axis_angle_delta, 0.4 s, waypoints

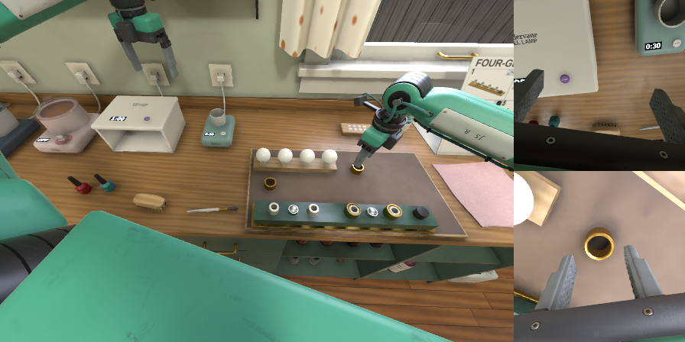R 592 -156 934, 0 0 -100, 86 -52 0, 50. L 555 468 1119, 0 0 -100, 0 -100 0, 110. Base. Camera 126 25 1364, 58 20 -79, 32 -95 0

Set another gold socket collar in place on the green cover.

right position: 0.0 0.0 -4.4; rotation: -0.07 -1.00 -0.01 0.2
left position: 0.0 0.0 0.0; rotation: 0.89 0.46 0.06 0.1
base: 0.0 0.0 0.0
